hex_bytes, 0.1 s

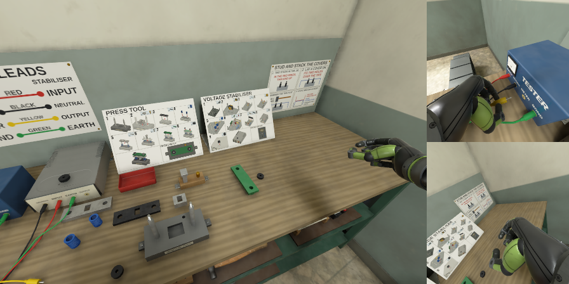R 373 285 360, -50 50 71, 82 1 57, 13, tips 17 27 106, 17 67 108, 7 43 74, -10 41 66, -22 39 60. L -757 541 246, -6 85 52, 96 -11 27, 1, tips 18 -34 106, 19 -56 108, 7 -45 63, -10 -43 56, -22 -41 51. Base. Camera 601, 0 59 81, 100 0 0

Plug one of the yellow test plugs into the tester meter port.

800800800800800800DE28008008008008008008008008008008008008008008007F17F585681B7D87D6FEB7FB80D80D7FA7F380D800800800800800800800800800800800800
